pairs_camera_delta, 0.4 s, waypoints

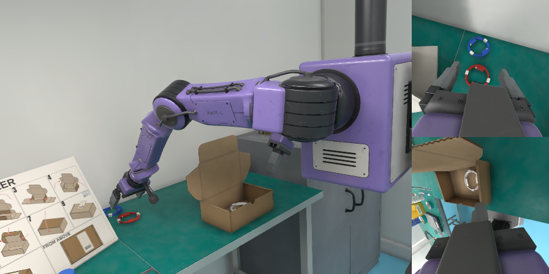R 231 115 1137, -40 92 -5, 62 31 72, 0. L -282 218 1125, -43 61 66, 71 -21 67, 93. Base. Camera 504, -9 -97 -21

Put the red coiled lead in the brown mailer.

R: position x=+0 y=+0 z=+0 | L: position x=+3 y=+58 z=+18 rotation rx=+0.1 ry=-0.1 rz=+0.0 | base forward=+0 left=+0 turn_left=+0.0
